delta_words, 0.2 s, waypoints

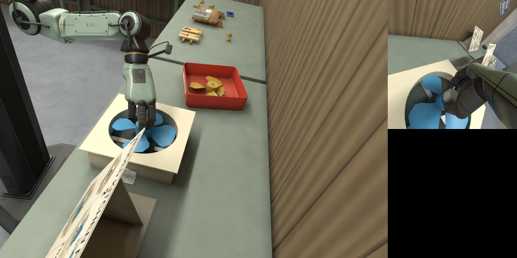R -70 534 610, 0 100 0, 23 0 -97, 31, tips 19 31 148, 31 80 149, 7 81 149, -13 51 68. Camera 657, 10 67 74, 99 -15 0

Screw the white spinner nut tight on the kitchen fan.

R left 1 near 1 cw 19 close 15t502518495i498493498m500492497r499500499
